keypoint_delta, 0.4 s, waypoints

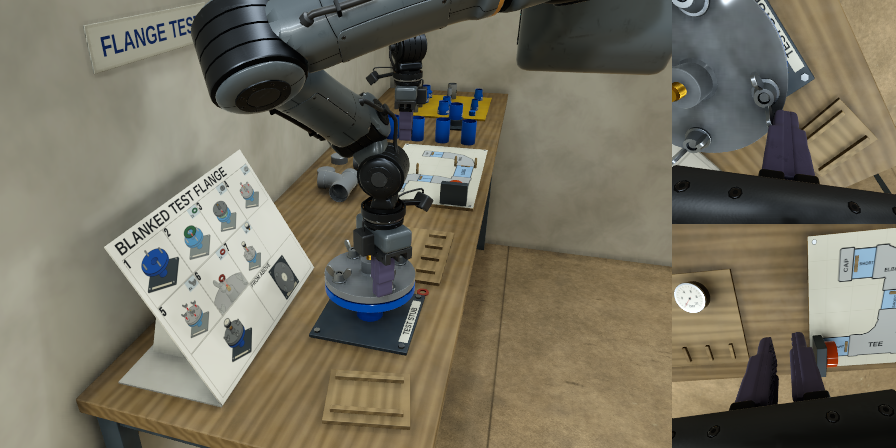R 161 422 1306, 0 100 0, 22 1 98, 17. L 63 511 766, 0 100 0, 45 0 -89, 0. Base. Camera 636, -1 45 89, 100 3 0

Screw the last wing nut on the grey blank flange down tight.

R500500501500499500500499500 L491500502500500500499500500 B500500500
